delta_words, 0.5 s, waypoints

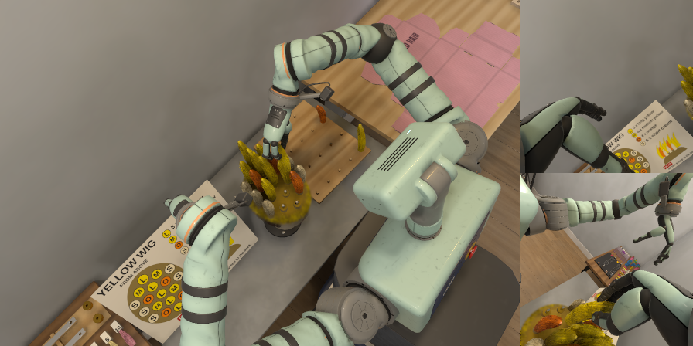R -55 825 427, 2 100 -9, -56 -7 -83, 13, tips 13 28 104, 20 53 105, 5 54 104. L -218 762 251, 0 100 0, 79 0 -61, 81, tips 13 10 103, 18 -89 104, 3 -90 105. Base. Camera 1302, -11 91 41, 99 12 0

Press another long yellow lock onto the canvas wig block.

R left 8 down 49 near 22 ccw 1 close 12t501519493i498490497m500490496 L left 1 tipaway 0
